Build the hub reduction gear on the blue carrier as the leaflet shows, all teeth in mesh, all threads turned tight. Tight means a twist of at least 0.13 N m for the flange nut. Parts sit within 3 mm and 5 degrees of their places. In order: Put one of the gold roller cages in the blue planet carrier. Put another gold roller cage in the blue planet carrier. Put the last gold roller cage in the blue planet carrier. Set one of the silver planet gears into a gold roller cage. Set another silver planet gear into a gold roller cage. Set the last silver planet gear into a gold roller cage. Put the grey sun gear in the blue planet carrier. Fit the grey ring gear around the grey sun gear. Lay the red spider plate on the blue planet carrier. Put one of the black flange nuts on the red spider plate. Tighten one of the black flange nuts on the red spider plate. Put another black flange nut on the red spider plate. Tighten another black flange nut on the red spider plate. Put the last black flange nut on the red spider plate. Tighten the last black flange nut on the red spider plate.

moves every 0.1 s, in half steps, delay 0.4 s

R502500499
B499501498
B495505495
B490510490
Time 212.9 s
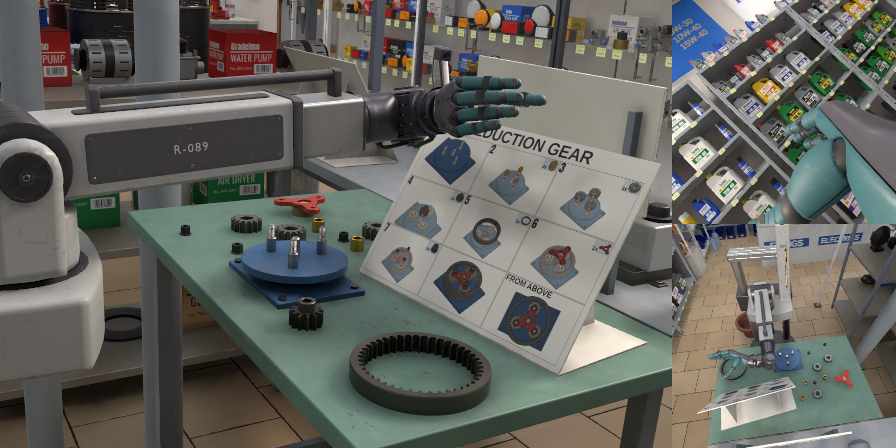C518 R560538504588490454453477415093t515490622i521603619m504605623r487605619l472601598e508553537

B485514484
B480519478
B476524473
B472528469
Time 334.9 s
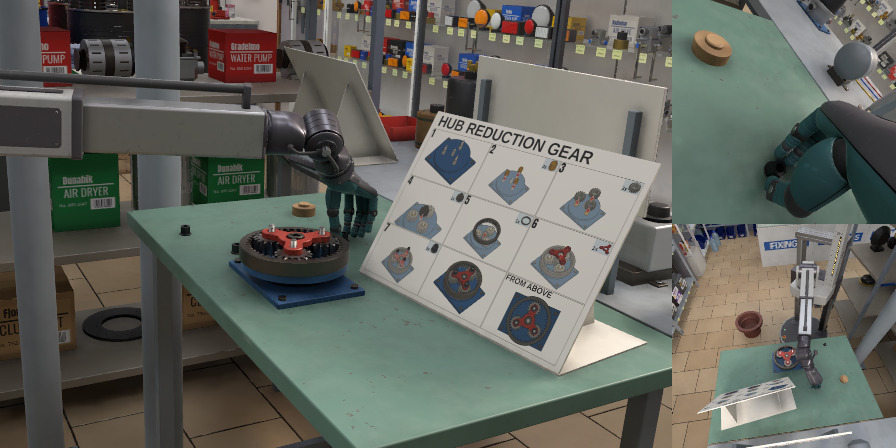C518 R509619609500600501555500583021t515530622i521567623m504566623r488565620l472563607e472567577

Rt500499500i500501500m500495500r500494500l500498500
Rm500497500r500495500l500498500
Rt500508498i500498500m500500499r500501500l500499500
Rt501514496i500493499m500498499r500502500
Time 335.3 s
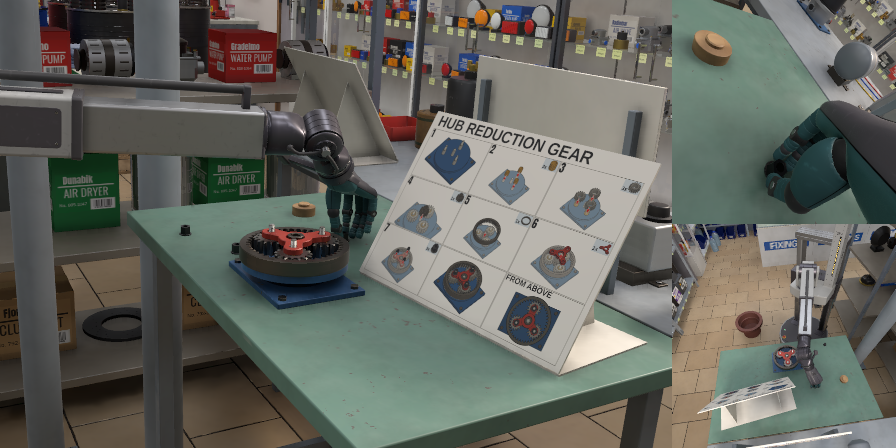C518 R509619609500600500555500583013t515533622i521563623m504559623r488558620l472559607e472567577

Rt501516494i500491498m500497498
Rt502513495
Rt502513495i499490497m501496498r500499500l500499500
hold
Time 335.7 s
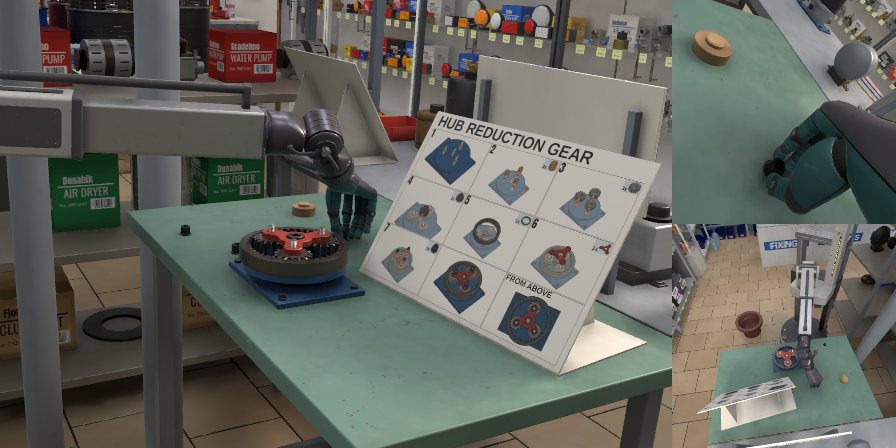C518 R509619609500600500555500583010t515535622i521563623m504557623r488554620l472557607e472567577

Ri499489498
Rt502513495
Ri500488497
Rt502514495
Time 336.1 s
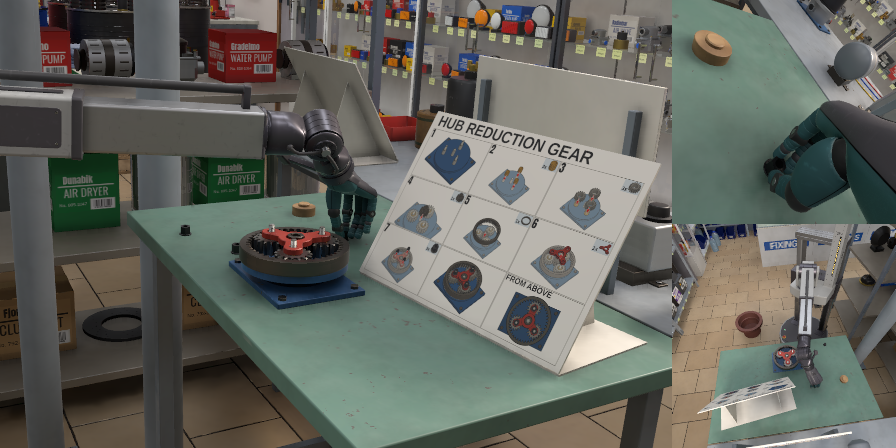C518 R509619609500600500555500583007t515537621i521563623m504556622r488555620l472557607e472567577

hold
R501498498
R501492498
R499482498
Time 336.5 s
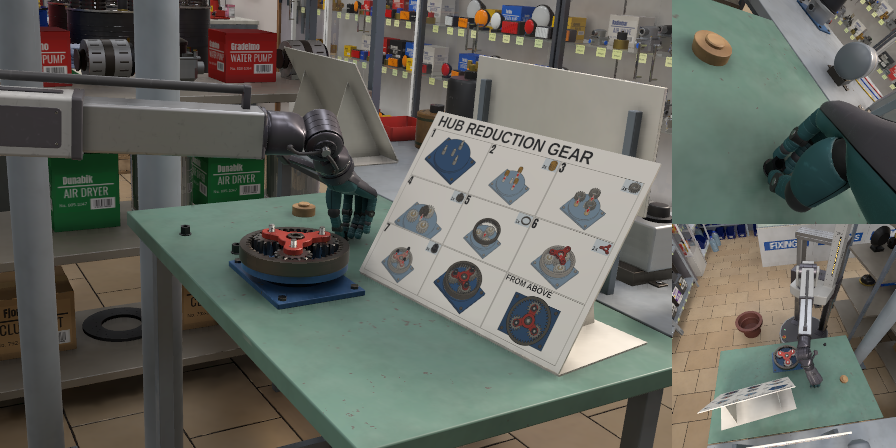C518 R509619609500600500555500583007t515537621i521563623m504556622r488554620l472556607e472567577

R499470498500502500500
R499454496500504500500
R498438492500506500500
R497422482500510500500
